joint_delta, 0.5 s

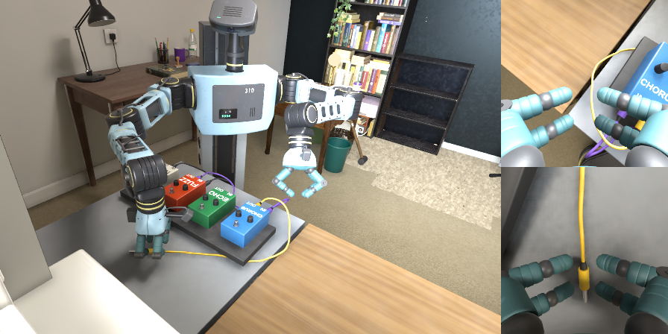R joints 84 39 -76 53 80 -96 30, 603 -349 751, 0 0 -100, 95 -30 0, 23, tips 18 -19 110, 19 20 109, -19 20 109, -19 -19 109. L joints 95 21 -85 84 -110 74 -43, 611 12 841, 51 -17 -84, -32 -95 0, 24, tips 19 20 109, 19 -20 109, -19 -20 109, -19 20 109. Torso joints 475. Base. Camera 1196 -351 1324, -81 31 -50, 33 94 6

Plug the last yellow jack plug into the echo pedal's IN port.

R475500499506492526486483t500509499i500492500m500491500r500509500 L500498500497500499498499t500500500i500500500m500500500r500500500
